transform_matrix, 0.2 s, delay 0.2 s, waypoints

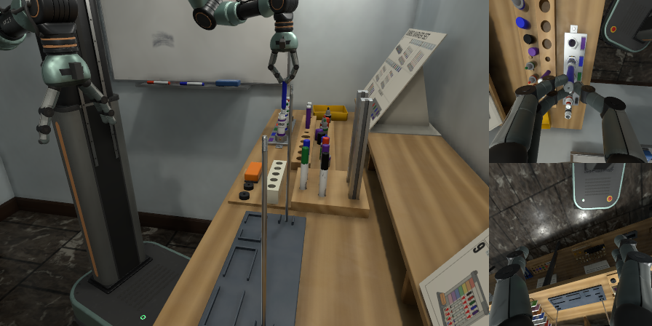R 243 -241 998, 0 0 -100, 0 100 0, 126, tips 0 -75 146, 12 74 147, -12 74 147. L 411 407 1011, 3 1 -100, -94 -33 -3, 5, tips 0 12 145, 12 -12 146, -12 -9 146. Base. Camera 895 -613 1201, -49 77 -41, 85 53 -2
right matrix: -1.000 0.000 -0.002 0.243 0.000 1.000 -0.002 -0.241 0.002 -0.002 -1.000 0.998; gripper: 0.126; thumb: 0.000 -0.075 0.146; index: 0.012 0.074 0.147; middle: -0.012 0.074 0.147
left matrix: 0.329 -0.944 0.033 0.411 -0.944 -0.329 0.009 0.407 0.002 -0.034 -0.999 1.011; gripper: 0.005; thumb: 0.000 0.012 0.145; index: 0.012 -0.012 0.146; middle: -0.012 -0.009 0.146
base: 0.000 0.000 0.000

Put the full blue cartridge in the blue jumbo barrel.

right matrix: -1.000 0.000 -0.001 0.243 0.000 1.000 -0.001 -0.241 0.001 -0.001 -1.000 0.998
left matrix: 0.341 -0.939 0.028 0.411 -0.940 -0.341 0.008 0.407 0.002 -0.029 -1.000 0.933; gripper: 0.000; thumb: 0.000 0.004 0.142; index: 0.012 -0.006 0.144; middle: -0.012 -0.004 0.144
